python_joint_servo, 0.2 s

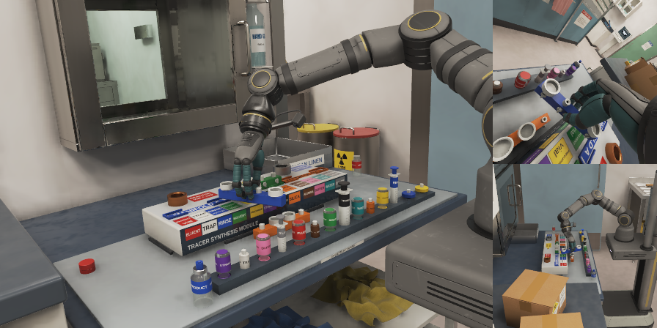R joints 29 58 67 86 -17 62 -81, 459 204 888, 0 0 -100, -35 94 0, 14, tips 13 27 104, 20 54 105, 5 54 105. Torso joints 500. Base. Camera -170 691 1145, 77 -59 -25, -62 -78 -7
arm.servo_j([0.515, 1.018, 1.178, 1.505, -0.297, 1.085, -1.410])
arm.gripper.move(0.014)
arm.move_thumb(0.013, 0.027, 0.104)
arm.move_index(0.020, 0.054, 0.105)
arm.move_middle(0.005, 0.054, 0.105)
torso.move(0.500)
base.move(0.000, 0.000, 0.000)

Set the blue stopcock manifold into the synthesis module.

arm.servo_j([0.525, 0.955, 1.151, 1.576, -0.265, 0.918, -1.245])
arm.gripper.move(0.000)
arm.move_thumb(0.014, 0.048, 0.096)
arm.move_index(0.018, 0.042, 0.101)
arm.move_middle(0.004, 0.043, 0.100)
